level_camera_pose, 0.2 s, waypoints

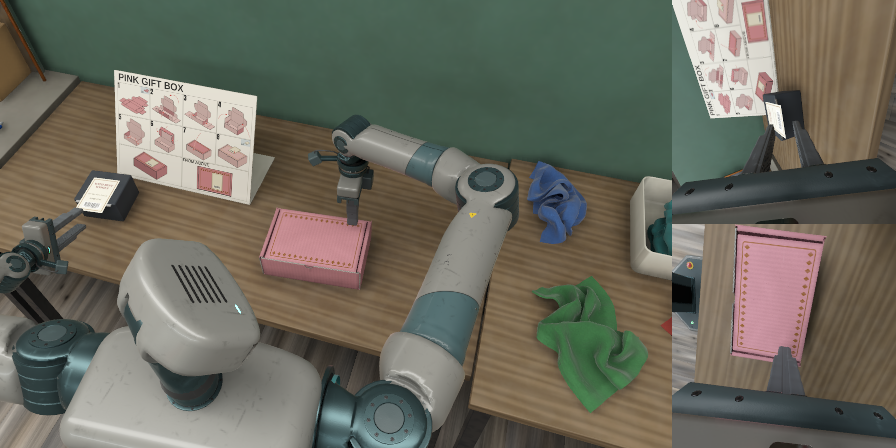R 8 1068 849, -1 100 -6, 21 7 98, 0. L -690 1098 888, 17 42 89, -7 91 -42, 34. Base. Camera 1972, -2 79 62, 100 3 0
R502767462499600494521507598000 L327774472517542589493591458034 B500500500

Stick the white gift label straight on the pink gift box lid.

L328776479516543589492590458034
